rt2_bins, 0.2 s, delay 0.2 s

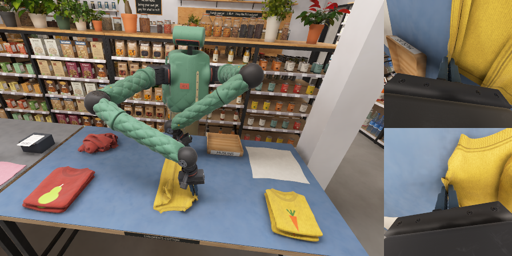R 846 -74 36, 5 21 -98, -22 -95 -22, 5. L 530 -42 30, 13 57 -81, -18 -79 -58, 4. Base. Camera 1421 -214 711, -86 16 -49, 16 99 5

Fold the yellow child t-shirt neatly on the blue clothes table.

0 128 128 127 125 129 128 209 128 128 128 128 128 128 243 128 128 128
